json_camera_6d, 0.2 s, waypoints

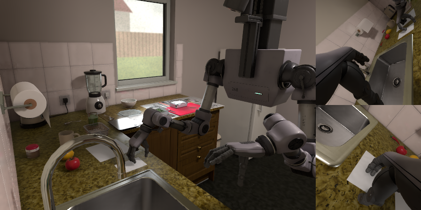R -92 269 1061, 7 95 32, -81 24 -54, 57, tips 15 11 124, 24 83 125, 5 83 125, -11 40 66, -27 38 60. L 209 216 662, -48 87 4, 86 48 -16, 96, tips 15 12 123, 26 -105 124, 5 -106 125, -16 -106 122, -40 -102 103. Base. Camera 570, 0 -96 -27
{"right": {"position": [-0.092, 0.269, 1.061], "rotation": [0.583, 0.219, -0.782, -0.809, 0.242, -0.535], "gripper": 0.057, "thumb": [0.015, 0.011, 0.124], "index": [0.024, 0.083, 0.125], "middle": [0.005, 0.083, 0.125], "ring": [-0.011, 0.040, 0.066], "little": [-0.027, 0.038, 0.060]}, "left": {"position": [0.209, 0.216, 0.662], "rotation": [0.157, 0.045, 0.987, 0.861, 0.483, -0.159], "gripper": 0.096, "thumb": [0.015, 0.012, 0.123], "index": [0.026, -0.105, 0.124], "middle": [0.005, -0.106, 0.125], "ring": [-0.016, -0.106, 0.122], "little": [-0.040, -0.102, 0.103]}, "base": [0.000, 0.000, 0.000]}

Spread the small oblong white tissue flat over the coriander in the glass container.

{"right": {"position": [-0.092, 0.273, 1.062], "rotation": [0.583, 0.220, -0.782, -0.810, 0.240, -0.536], "gripper": 0.057, "thumb": [0.015, 0.011, 0.124], "index": [0.024, 0.083, 0.125], "middle": [0.005, 0.083, 0.125], "ring": [-0.011, 0.040, 0.067], "little": [-0.027, 0.038, 0.060]}, "left": {"position": [0.209, 0.216, 0.662], "rotation": [0.156, 0.045, 0.987, 0.861, 0.483, -0.159], "gripper": 0.096, "thumb": [0.015, 0.012, 0.123], "index": [0.026, -0.105, 0.124], "middle": [0.005, -0.106, 0.125], "ring": [-0.016, -0.106, 0.122], "little": [-0.040, -0.102, 0.103]}, "base": [0.000, 0.000, 0.000]}
